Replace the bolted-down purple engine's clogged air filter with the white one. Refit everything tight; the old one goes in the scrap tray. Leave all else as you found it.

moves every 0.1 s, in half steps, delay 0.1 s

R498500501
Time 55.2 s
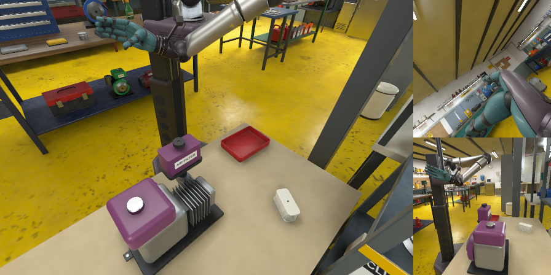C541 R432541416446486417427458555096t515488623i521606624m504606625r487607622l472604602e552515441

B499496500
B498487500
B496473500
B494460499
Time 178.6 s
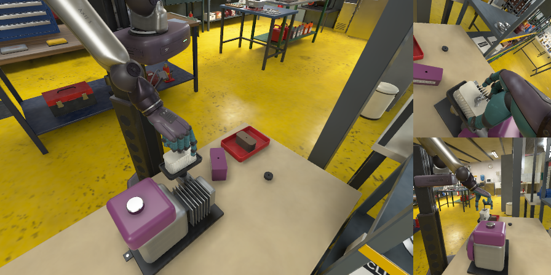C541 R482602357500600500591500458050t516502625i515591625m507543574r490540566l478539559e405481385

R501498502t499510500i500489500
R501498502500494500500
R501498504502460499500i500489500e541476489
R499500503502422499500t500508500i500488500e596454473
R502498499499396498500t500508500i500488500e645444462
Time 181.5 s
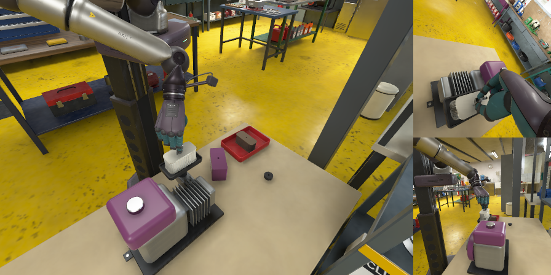C541 R482602357501600500482500402002t511532624i517556625m506544569r490541561l478540555e407509374

R499502503501570502500r500500502l501500502e548550468
R499502503501570502500i499504501m500500502
R497502503501570502500t506502500i499502501l500500501
R497502503500570500500t506505500i499499500m500500499r499500499l500500499
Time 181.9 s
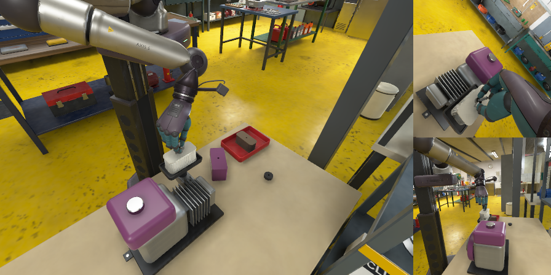C541 R482602357500600500443500418002t508533623i517557624m506544572r491541563l479540557e415517369

R497502503500566500500m500500497r499500497l500500498
R497502505501546502500t508504500i499500500
R497502505501524502500t509503500i499501500m500500497l500501498
Rt509502501i498502501m500500499
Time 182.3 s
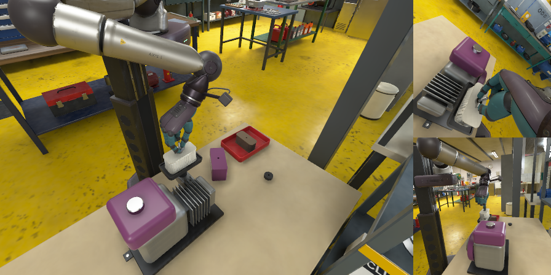C541 R482602357500600500421500438002t506533623i518556624m506544569r490541561l479540555e420522367

R495502506500504500500t510501501i498503501r500500501l501500500
Rt510500501m500500502l501499501
Ri498504501r500500502l501499502
R498502507501504502500m500500503r500500502
R498502507503518501500l500500502
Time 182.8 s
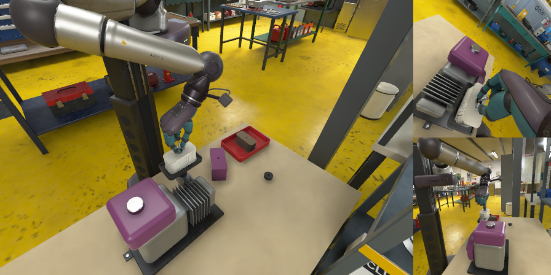C541 R482602357500600499421500439002t506533623i518556624m506544570r490541562l479539556e420522367

R498502507503534501500m500500502r500500502
R495502506502546499500
R496502508500548500500t510500501
R496502508500534500500i497505501m500500501
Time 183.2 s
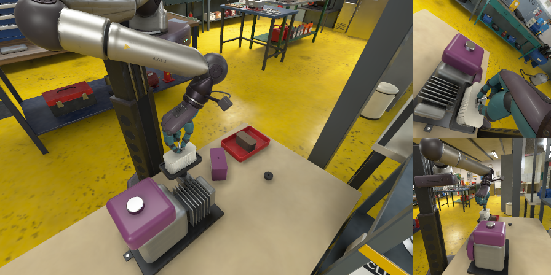C541 R482602357500600500410500455002t505533623i518556624m506544572r490541564l479539558e422525366

hold
Rl500500501
hold
Re548394487
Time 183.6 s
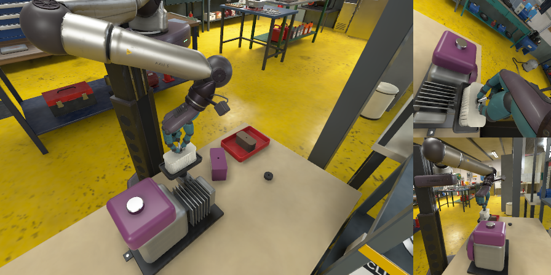C541 R482602357500600499406500465002t504533623i518556624m506544573r490541564l478539559e423526366

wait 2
R499502509503516501500e513496496
R499502509503530501500
R499502509503540501500e510516497
R499502509500540500500e499552504
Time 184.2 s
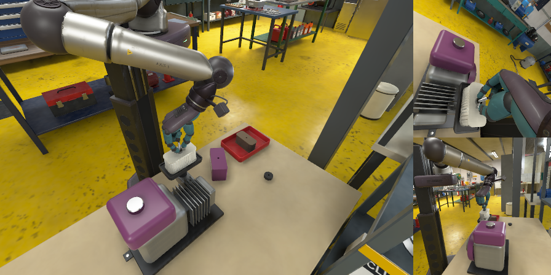C541 R482602356500600499403500475002t504533623i518556624m506544573r490541564l478539559e425526365

R499502509500528500500e498556507
Re497538505
hold
R499502509502504499500
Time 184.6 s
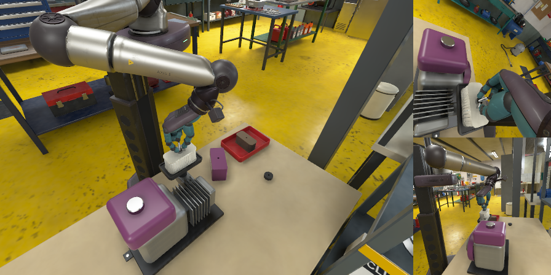C541 R482602356500600499401500488001t503534623i518556624m506544573r490541564l478539559e424532366

hold
Rt512499501i498505501
Rt511494502i497510502m500500501r500500501
Rt509485502i497520502l501500501
Rt508479502i497526502m500500502
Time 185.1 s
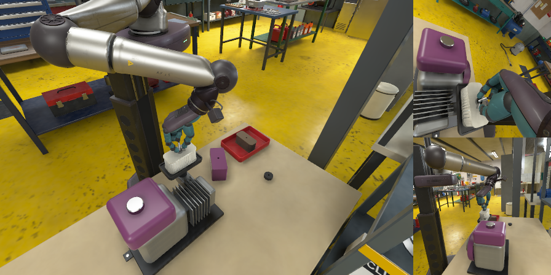C541 R482602356500600499401500489002t503533622i518556624m506544573r490541565l478539559e424532366

Rt509477502i497529502m500500501r500499501
Rt510483501i496531501
Rt505494500i496528499
Rt503499500i498507499
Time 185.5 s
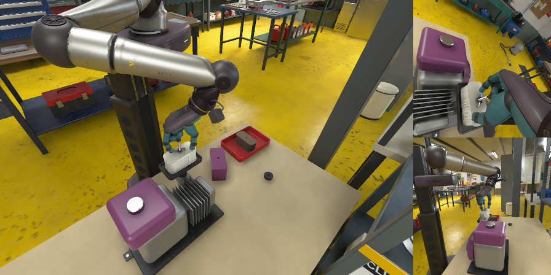C541 R482602357500600500401500490040t514509625i515585626m506544574r490540566l479539560e424533366

Rt500502500i500496500
Ri501492501
hold
hold
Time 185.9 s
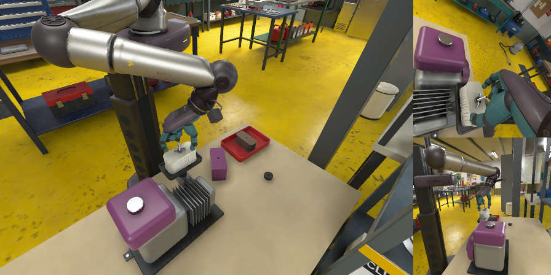C541 R482602357500600500401500490039t515510625i515584625m506544574r490540566l479539560e424533366

R499500503500492500500i500499500
R499500503500456500500e497458497
R499498503500416500500
R499498503498386501500
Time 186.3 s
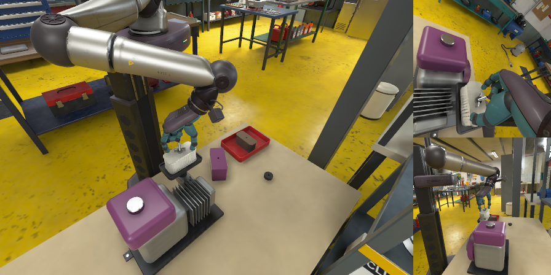C541 R482602357500600500403500476037t515511625i515583625m506544574r490540566l479539560e423527366

R499498504500376500500e450424516
R499498504500372500500
R499498503500372500500e420426540
R499496503499372498500
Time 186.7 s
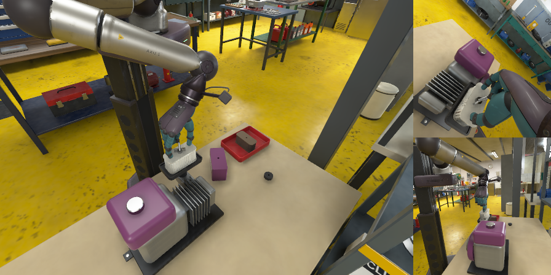C541 R482603357500600500446500416037t515511625i515583625m506544574r490540566l479539560e414513370

R499496504499372498500
R499496504499372498500
R499498504499372498500
R499498503499372498500
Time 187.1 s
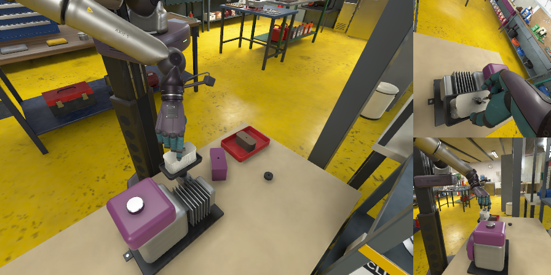C541 R482602357499600500521500402037t515511625i515583625m506544574r490540566l479539560e401497381

R499498503499372498500
R496500501501372497500e529414520
R498500501501372497500e582410493
R499498498501372497500
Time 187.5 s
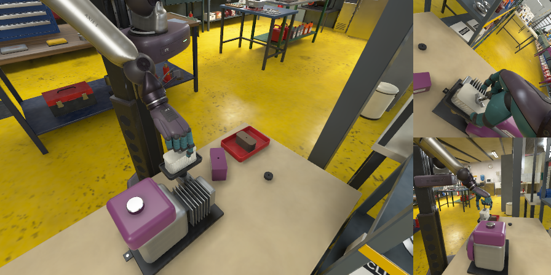C541 R481603358499600500584501446037t515511625i515583625m506544574r490540566l479539560e405482385

R506496498501374496500e677428456
R506496498501374497500e693454453
R504494499501374497500m500500502e695480459
R501496497500372500500e690504469
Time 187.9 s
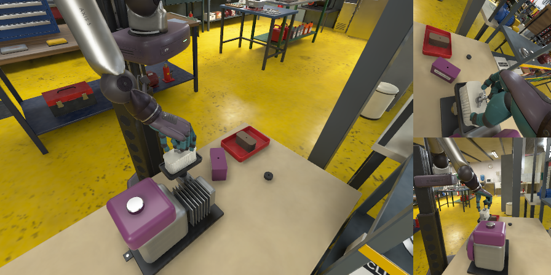C541 R482603358500600500598500522037t515511625i515583625m506544574r490540566l479539560e436472378

R501496497500380500500e679516481
R502496499501416502500m500500499
R502498499501458502500m500500499
hold
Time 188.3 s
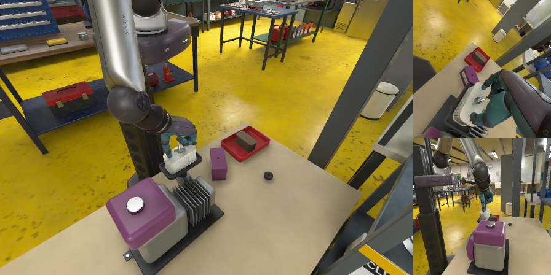C541 R482602357500600500565500576037t515511625i515583625m506544575r490540566l479539560e458474376

hold
R501500502500500500500
R501500502t500505500i500494500
Rt500511500i500488500e511500503
